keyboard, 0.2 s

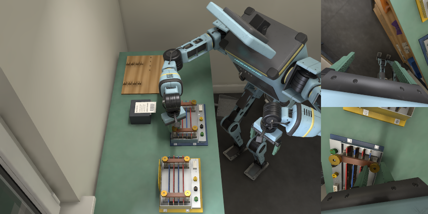R -25 1355 1017, 0 100 0, -91 0 -41, 35. L 365 1244 828, 0 100 1, -65 0 76, 110. Base. Camera 1445, -5 76 65, 100 7 0

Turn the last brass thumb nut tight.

R> q24
